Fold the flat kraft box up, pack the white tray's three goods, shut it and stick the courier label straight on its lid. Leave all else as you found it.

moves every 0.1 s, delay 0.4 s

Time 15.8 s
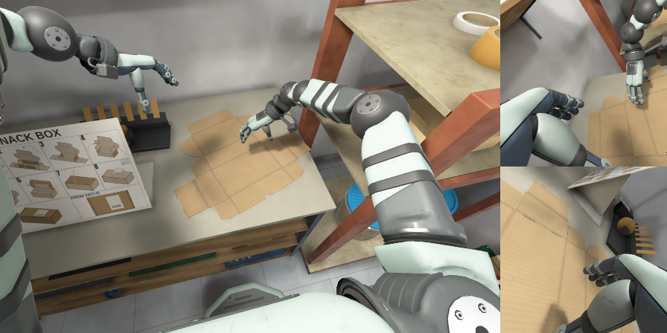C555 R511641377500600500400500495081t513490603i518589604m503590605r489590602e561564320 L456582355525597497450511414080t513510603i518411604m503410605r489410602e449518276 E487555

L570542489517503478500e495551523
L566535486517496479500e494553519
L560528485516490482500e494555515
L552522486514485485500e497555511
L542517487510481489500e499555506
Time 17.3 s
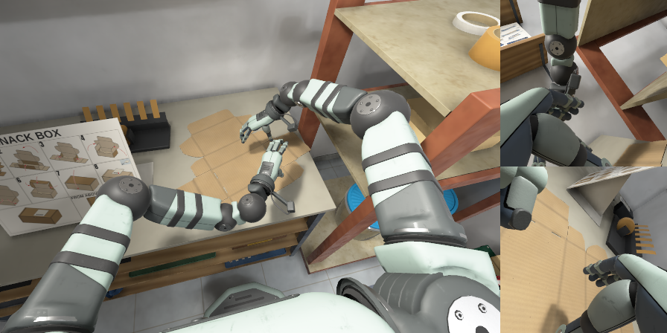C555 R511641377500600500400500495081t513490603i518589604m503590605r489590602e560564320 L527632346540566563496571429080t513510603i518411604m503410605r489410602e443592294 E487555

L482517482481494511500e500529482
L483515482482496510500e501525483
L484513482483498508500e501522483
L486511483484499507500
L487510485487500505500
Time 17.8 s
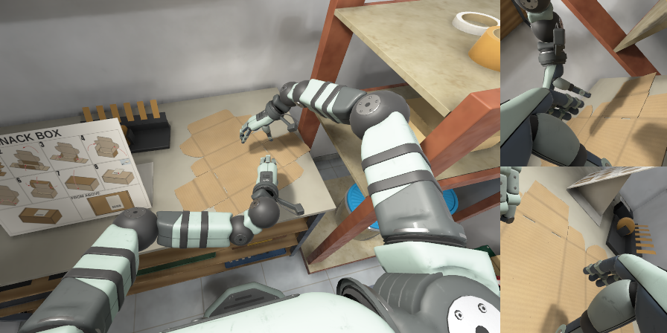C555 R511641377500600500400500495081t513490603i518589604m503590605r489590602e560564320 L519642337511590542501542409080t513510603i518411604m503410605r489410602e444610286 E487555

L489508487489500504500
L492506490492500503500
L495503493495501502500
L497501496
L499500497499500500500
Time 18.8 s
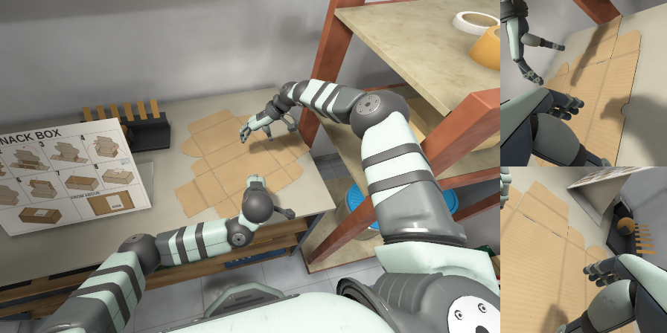C555 R511641377500600500400500495081t513490603i518589604m503590605r489590602e560564320 L509651325495600507498507400080t513510603i518411604m503410605r489410602e443623275 E487555

L499498498
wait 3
Lm500503500
Li498500500m500520498r500513501
Li496500500m500543483r500537494
Li496500500m502548463r502553471
Li497500500m502531462r502542456
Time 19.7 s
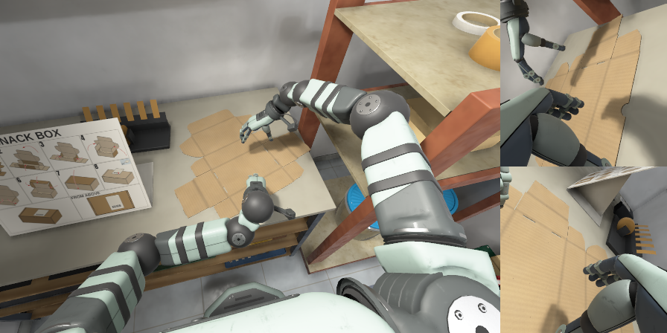C555 R511641377500600500400500495081t513490603i518589604m503590605r489590602e560564320 L509651325495600507498507400080t513510603i518411604m503410605r489410602e443623276 E487555

Lm502512475r502521463
hold
Lm500501496r500501494
Lr500500495
Rm500497500
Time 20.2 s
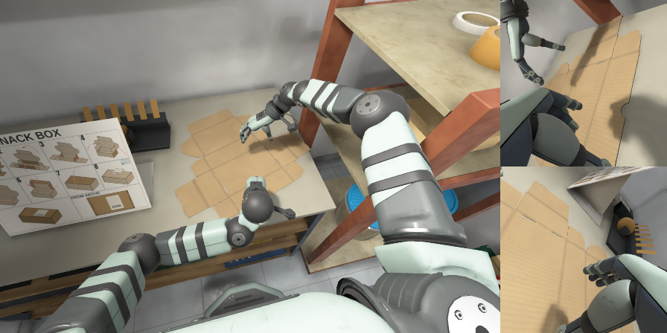C555 R511641377500600500400500495081t513490603i518589604m503590605r489590602e560564320 L509651325495600507498507400061t513510603i513411604m505462569r491465569e443623276 E487555

Ri498500500m500480498r500487501
Ri496500500m501457483r500463494
Ri495500500m502452463r502447471
Rm501469462r502457456
Rm501488476r502481462
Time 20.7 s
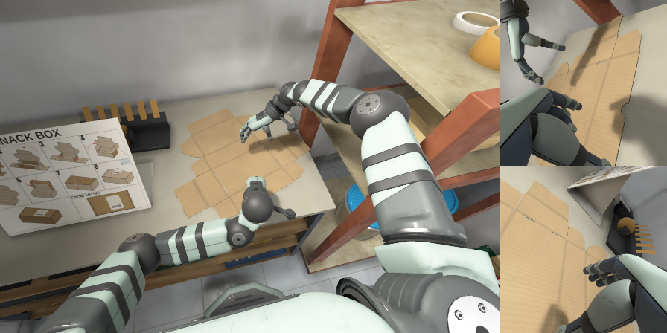C555 R511641377500600500400500495081t513490603i518589604m503588605r489590602e560564320 L509651325495600507498507400061t513511603i513411604m505463563r491466556e443623276 E487555

Rr501496481
Rm500499495r500499494
R500500498t500501500i500499500r500499496 Lt500499500i500501500
R499512499t500504501i500495501 L498503499t500496501i500504501
R499527500t500505501i500495501 L497507499t500493501i500507501
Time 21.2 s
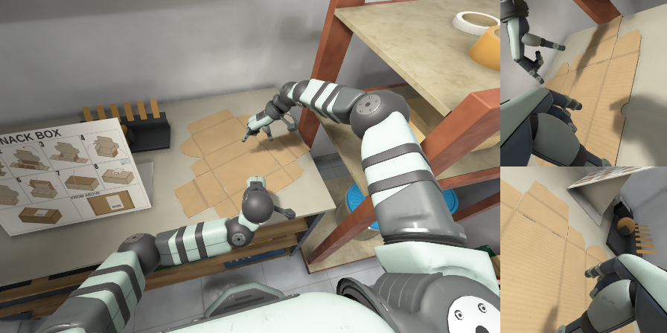C555 R511641377500600500400500495060t513490603i513587604m505538566r491534561e560564320 L509651325495600507498507400061t513511603i513411604m505463563r491467555e443623276 E487555

R499536500t500507501i500497500 L497510499t500491498i500509497
R499537500t500506501i500500499 L497510500t500489493i500510492
R499531500i500502498 L496511499t500489488i500510488
R499523499t500502500i500503498 L496510499500501500500t500490488i500509489
R499516498501501500500 L497510499t500495498i500504499m500500499
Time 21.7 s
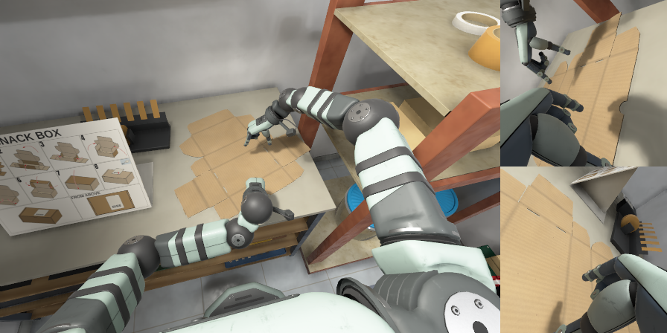C555 R511649378500600500400500495052t513493604i513579607m505537562r491533556e559569321 L509653325495600507498507400053t513506604i513417605m505463563r491467555e443623275 E487555

R499513497t500503500i500501500 L497510499t499500499i499500500
R500508498t499500500 L498506499t500498498i500502499
Rt499502500i500499500 L499502500t500495498i500504499
Ri500501500 Lt501486497i502513496m500500497r500500498
Rt499507501i500495501 Lt500500498i500499498m500501500r501500500
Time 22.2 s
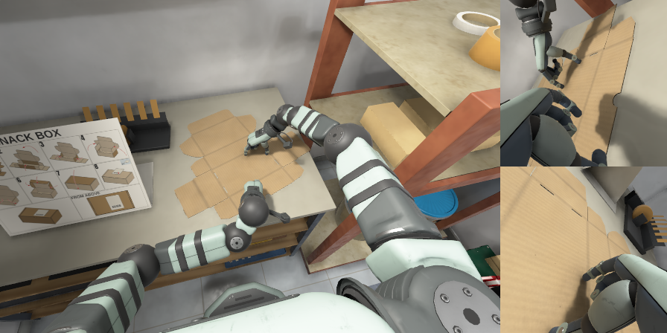C555 R510662379500600500400500495048t513498604i513580605m505537562r491533556e553583320 L507659326495600507497507400032t513491594i513430594m505463563r491467555e442627271 E487555

R501507497499500500500t499513501i500489501m500500497r500500498 L500500500t500503499i500497498m500500501r500500501
Rt499514501i500488501 Lt500506499i499494500m500500502
Rt499515501i500487501r500500497
Rt499512501i500490501m501500497 L500500501
Rt499509501i500493501r500500498
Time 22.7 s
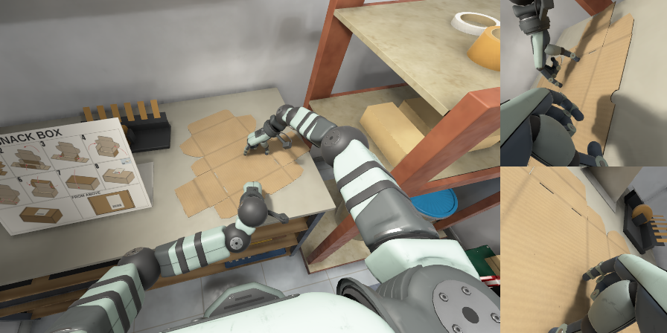C555 R510662380500600501400500495049t514498604i513581606m505537562r491533556e552584321 L507660327495600507497507400022t513485591i514436591m505464561r492467554e442628270 E487555

Rt499507501i500496501m500500497r500500498
Rt499505500i500497500m500500497r500500498
Rt499506500i500496500r500501498
Rt500510501i501492501 L499503500
Rt500509501i501492501m500500499r500501498 L499510501
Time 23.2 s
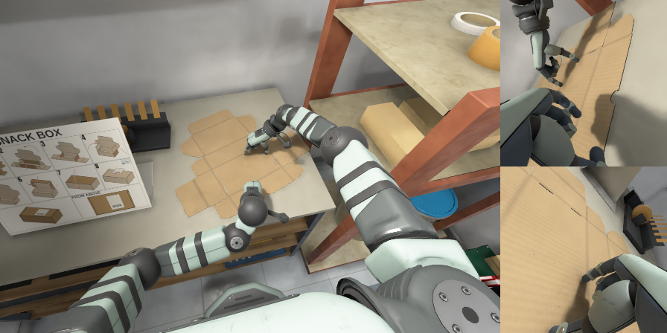C555 R510662380500600501400500495045t513500605i512578606m506537557r491533552e552585321 L507660327495600507497507400028t514489590i513432591m505463562r491466556e443628270 E487555

Rt499507501i500494501 L498516502
Rt499505501i500496500r500501499 L498517502e498506492
Rm500500501 L498515502
L498508501
Rr500500501
Rt500505500i501497500m500500501
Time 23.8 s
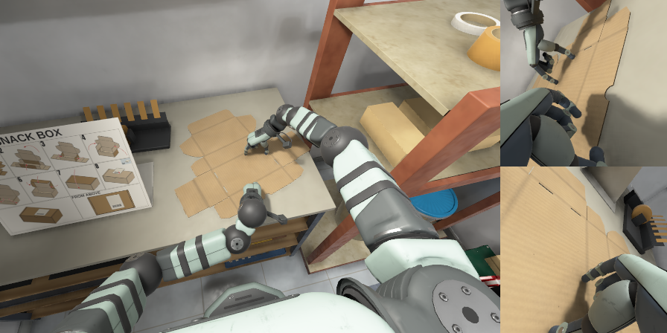C555 R510662380500600501400500495045t514499605i512578606m505537554r491535549e552585321 L506665327495600507497507400028t513489590i513433591m505463562r491466556e443630268 E487555

Rt500504500i501498500m500500501 L499503500t500501500
Rt499503500i500499500m500500502r500500502 L498503501501500501500
Rt499502500 L496503505502500502500
Ri500500501m500500502r500499502 L493502509503500502500
Rt500501500m500500502r500499502 L491502510503500502500
Ri501500500m500500502 L492502509503500502500
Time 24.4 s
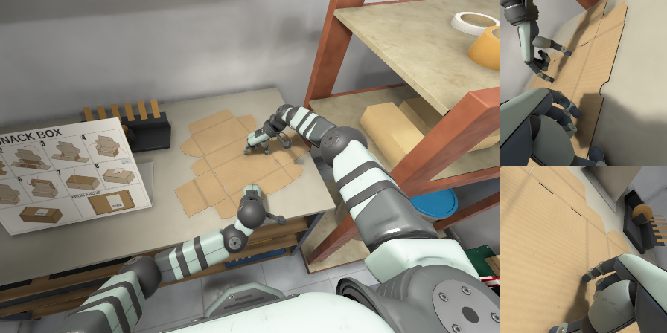C555 R510662380500600501400500496046t513499604i512578605m505537556r491535550e552585321 L506667328496600507497507400028t513489590i513433591m505463562r491466556e443631266 E487555

Rm500500502r500500502 L494501505503499502500t499500500
R501508497 L496500503503499502500t498499500
L497498501
L499494501504500502500t497499500
Rm500500501 L500487500509501505500t497498500
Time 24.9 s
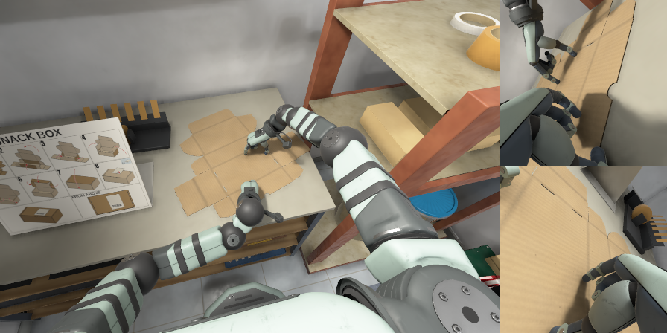C555 R510662380500600501400500495046t513499604i512579606m505537559r491534552e552585321 L504667332492599512497511401029t514490591i513433591m505463562r491466556e441630268 E487555

L499481501512500508500
L498480502513500509500t498498499
Rr500500501 L497481504513500508500t498498499
L496481505512500508500
L494482507511500508500
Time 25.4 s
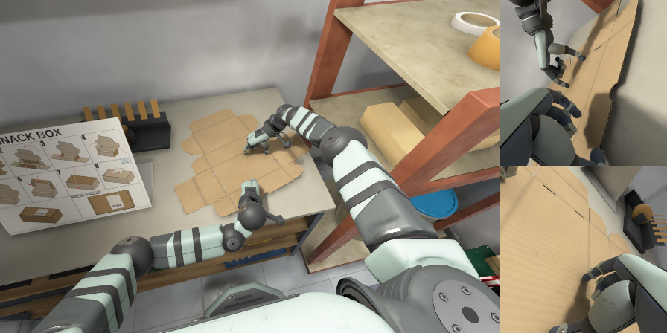C555 R510662380500600501400500496046t513499604i512579605m505537560r491534554e552585321 L503663332486597522496521402029t513490591i513433591m505463562r491466556e439623275 E487555

L493483509510500507500t499498499
L491485512509499506500
L490488514506499504500t499498499
L491492516501500501500
L491499518493501495500
